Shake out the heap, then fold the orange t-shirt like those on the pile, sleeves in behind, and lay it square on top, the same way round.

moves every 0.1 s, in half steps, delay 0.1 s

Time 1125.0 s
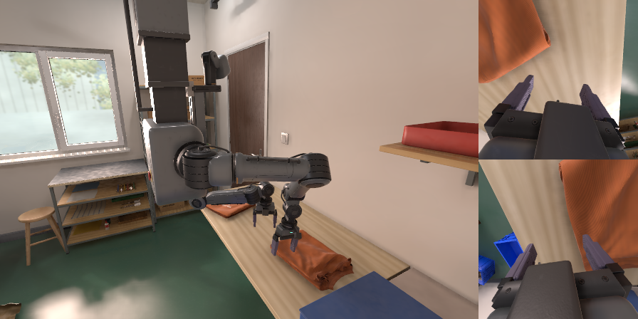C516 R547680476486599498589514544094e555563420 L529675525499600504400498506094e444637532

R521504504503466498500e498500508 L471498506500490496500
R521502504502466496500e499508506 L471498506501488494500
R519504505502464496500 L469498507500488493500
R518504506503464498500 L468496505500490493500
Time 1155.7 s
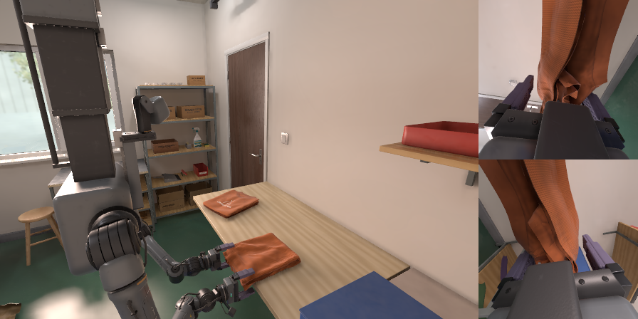C516 R511702459590500544500400500094e444674361 L488704507590501544499600500094e367675510

R492488495 L491482496
R493486497 L491482496
R494490499 L493484497
R497492499 L496490498
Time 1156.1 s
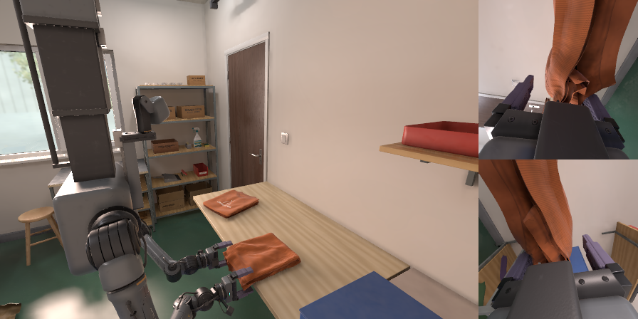C516 R510700458590500544500400500094e444674359 L486700506590500544500600500094e365675511

R499496498
L500498500
hold
hold
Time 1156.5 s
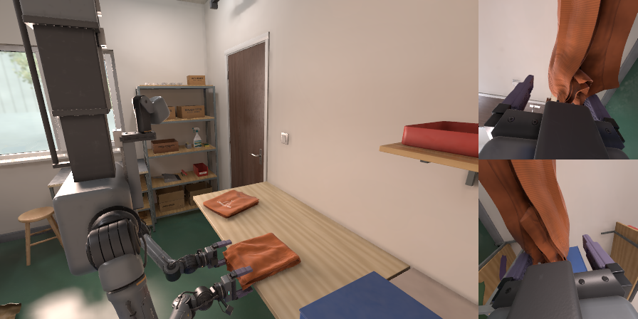C516 R509699458590500544500400500094e444674358 L485699506590500544500600500094e364675512

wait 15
R500500500500500500460 L500500500500500500460
R500500500500500500460 L500500500500500500460
R500500500500500500460 L500500500500500500460
hold
L500500500500500500460
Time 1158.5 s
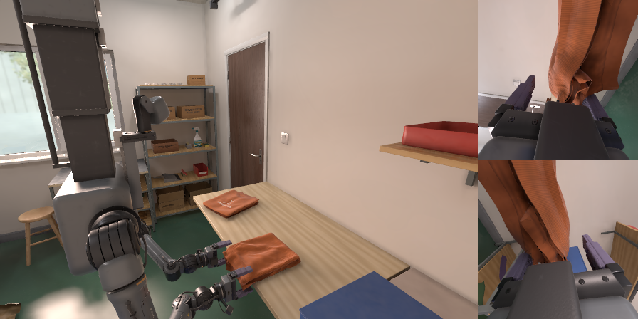C516 R509699458590500544500400500087e444674358 L485699506590500544500600500081e364675512

R500500500500500500460 L500500500500500500460
R500500500500500500460 L500500500500500500460
R500500500500500500460 L500500500500500500460
R500500500500500500490 L500500500500500500490
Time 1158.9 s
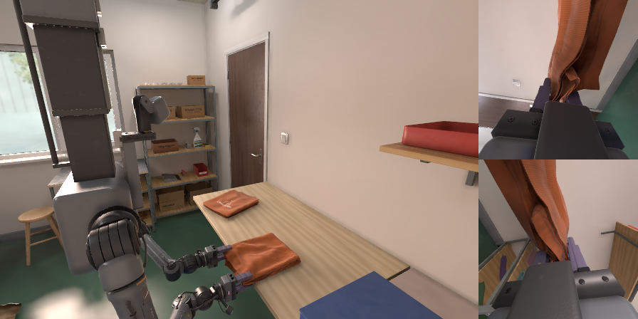C516 R509699458590500544500400500029e444674358 L485699506590500544500600500024e364675512

R500500500500500500490 L500500500500500500491
R500500500500500500493 L500500500500500500495
R500500500500500500493 L500500500500500500495
R500500500500500500490 L500500500500500500495
